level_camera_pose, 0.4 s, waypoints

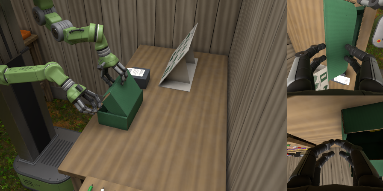R -223 739 838, 71 64 -29, 42 -5 90, 0, tips 19 -8 146, 18 6 147, -18 19 146, -18 -10 146. L -127 668 970, 32 94 -10, -90 34 29, 49, tips 19 33 147, 18 -33 147, -18 -33 146, -18 34 147. Base. Camera 1640, 0 61 79, 100 0 0
R444685460571564471542495590000t500500500i500500500m500500500r500500500 L468667492532594490410534529049t500500500i500500500m500500500r500500500 B500500500

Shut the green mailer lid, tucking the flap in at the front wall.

R447686455558581489537486592000t500506499i500493498m500495499r500506499 L468667492532594489411534529049r500500499
